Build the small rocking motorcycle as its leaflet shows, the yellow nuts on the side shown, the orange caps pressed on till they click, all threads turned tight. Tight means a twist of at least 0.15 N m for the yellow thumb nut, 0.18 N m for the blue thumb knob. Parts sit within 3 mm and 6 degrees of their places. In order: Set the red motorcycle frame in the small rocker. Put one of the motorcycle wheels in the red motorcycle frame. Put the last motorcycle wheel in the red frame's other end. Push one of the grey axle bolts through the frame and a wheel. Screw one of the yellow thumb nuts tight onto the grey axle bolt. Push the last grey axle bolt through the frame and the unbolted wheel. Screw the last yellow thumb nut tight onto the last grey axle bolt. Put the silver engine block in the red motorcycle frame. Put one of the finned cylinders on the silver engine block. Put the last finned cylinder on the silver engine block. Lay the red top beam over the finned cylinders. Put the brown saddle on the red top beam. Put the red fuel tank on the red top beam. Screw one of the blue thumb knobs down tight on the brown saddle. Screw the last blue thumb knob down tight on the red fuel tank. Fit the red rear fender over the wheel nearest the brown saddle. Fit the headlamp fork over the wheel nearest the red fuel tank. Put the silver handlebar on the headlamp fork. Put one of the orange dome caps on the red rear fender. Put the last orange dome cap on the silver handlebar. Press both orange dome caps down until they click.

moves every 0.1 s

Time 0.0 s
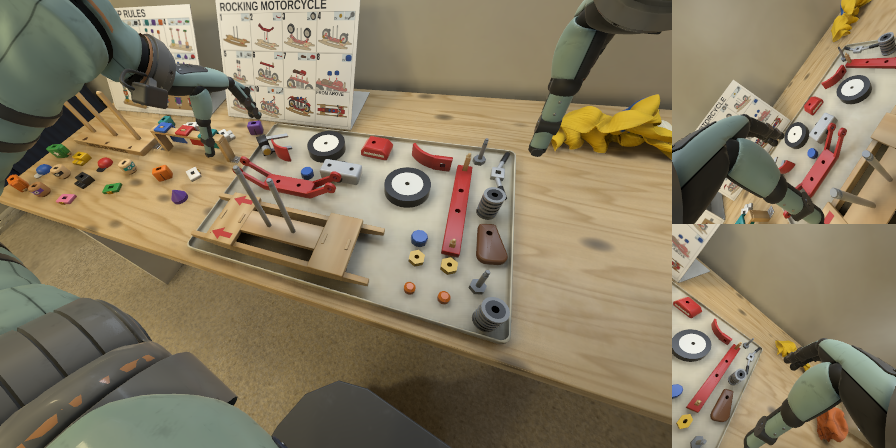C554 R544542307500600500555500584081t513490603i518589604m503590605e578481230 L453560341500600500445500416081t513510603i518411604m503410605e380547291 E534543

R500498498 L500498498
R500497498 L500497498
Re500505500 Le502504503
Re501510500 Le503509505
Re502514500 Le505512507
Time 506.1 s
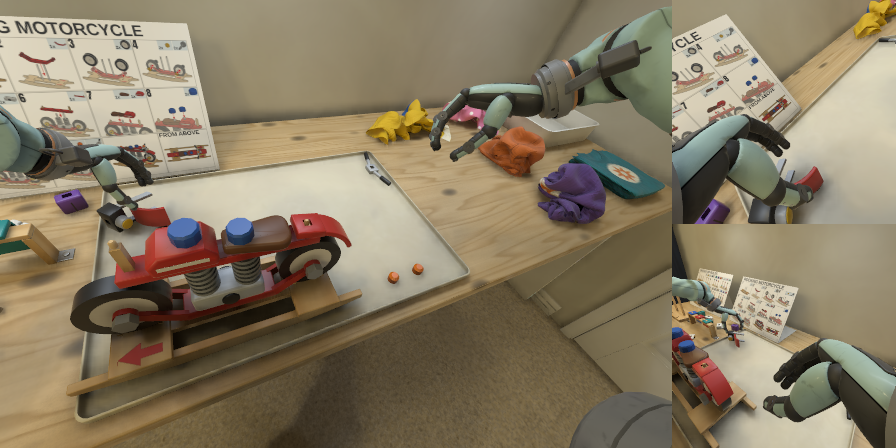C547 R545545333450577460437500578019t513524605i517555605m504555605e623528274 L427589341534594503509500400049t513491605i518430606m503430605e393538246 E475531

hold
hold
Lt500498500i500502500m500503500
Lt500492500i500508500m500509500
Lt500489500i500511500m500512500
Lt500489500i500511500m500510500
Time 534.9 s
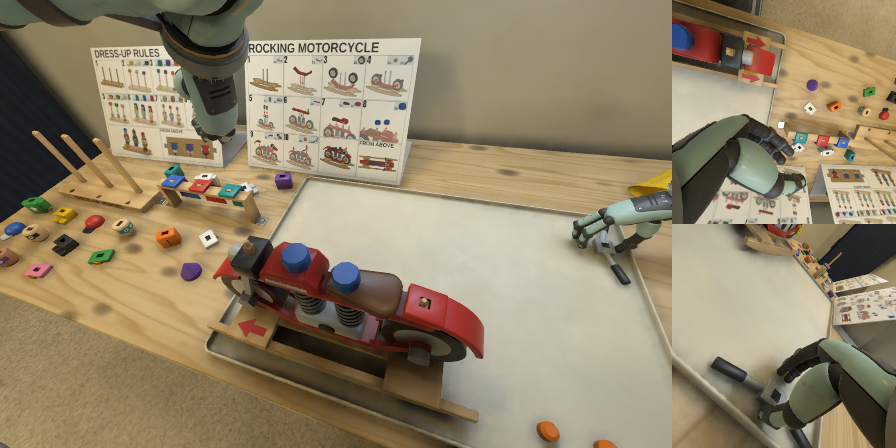C548 R606607324500600500406500533040t513513604i517565605m503566605e612559248 L454534333436526572483403520023t513478605i518443606m503442605e410499289 E519531

R492498501
R493498501
R495498500
hold
hold
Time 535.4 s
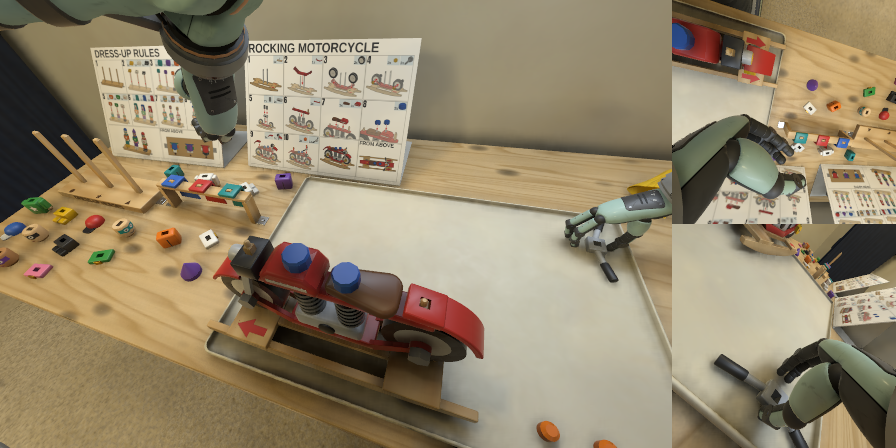C548 R603607325500600500406500533040t513513604i517565605m503566605e612559249 L454534333436526572483403520023t513478605i518443606m503442605e410499289 E519531

hold
R500498498500501500500
R501498498500503500500
R502499498501504500500
R503499498501505500500
R503499498500504500500
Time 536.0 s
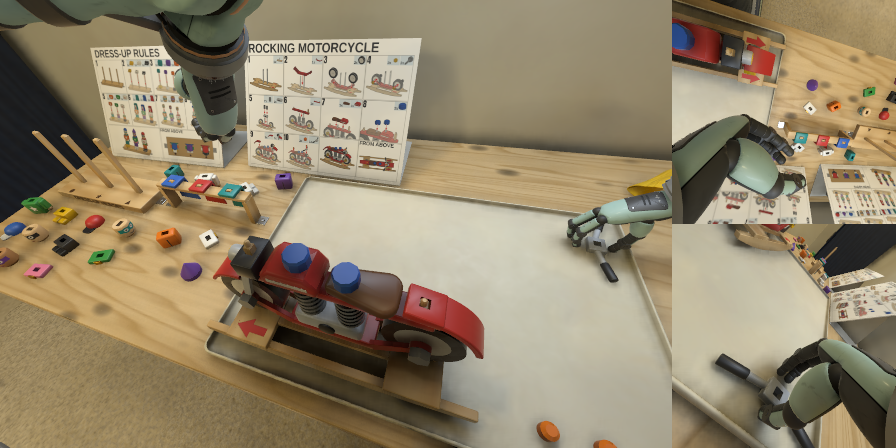C548 R605607325500600501408500539040t513513604i517565605m503566605e614559247 L454534333436526572483403520023t513478605i518443606m503442605e410499289 E519531

hold
R499499498
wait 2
Rt500503500i500497500m500497500
Rt500505500i500495500m500495500
Ri500495500m500495500
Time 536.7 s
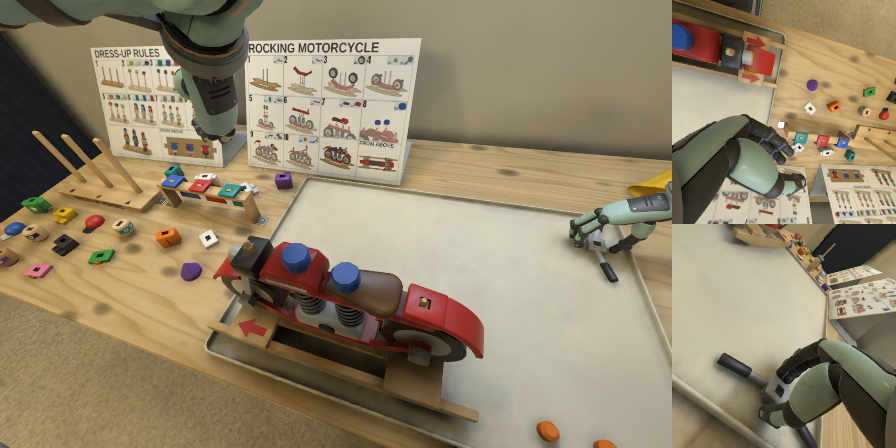C548 R605608325500600500408500540037t513514604i517564606m503564605e614560246 L454534333436526572483403520023t513478605i518443606m503442605e410499289 E519531

Rt500504500i500494500m500495500
Rt500504500i500494500m500495500
Rt500504500i500494500m500495500
Rt500504500i500494500m500495500
Rt500499500i500499500m500495500
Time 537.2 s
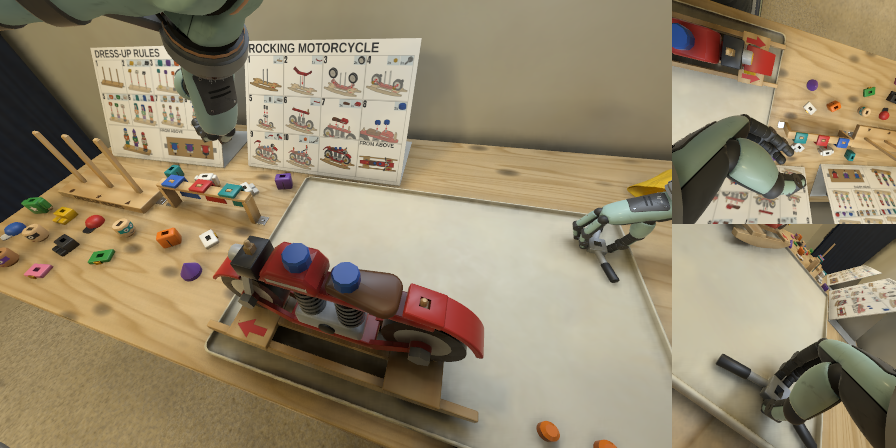C548 R605608325500600500408500540024t513520605i517556606m503556606e614560246 L454534333436526572483403519023t513478605i518443606m503442605e410499289 E519531

Rt500502499i500497499m500499499
Rt500508498i500494498m500499499
Rt501514497i500492498m500498499
Rt501515497i500491498m500496499
hold
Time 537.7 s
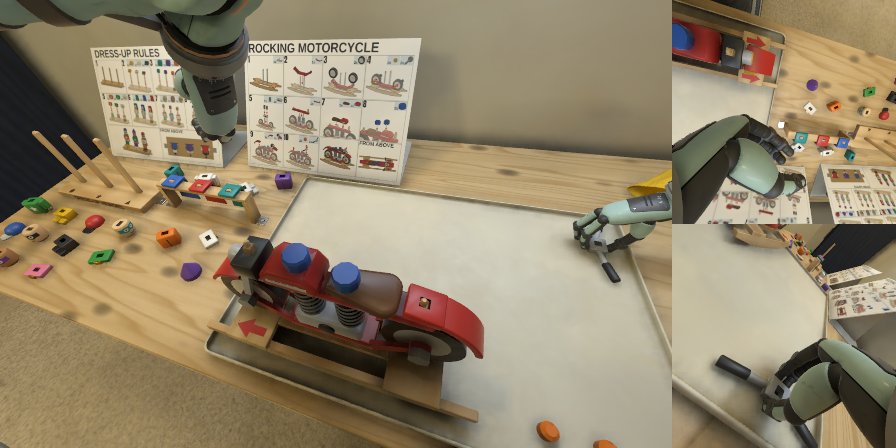C548 R605608325500600500408500540022t513521604i518555605m503556605e614560246 L454534333436526572483403520023t513478605i518443606m503442605e410499289 E519531

Ri499490497m500495498
hold
hold
R499495499 L499499499499497498500
R499490499 L499499499498493495500
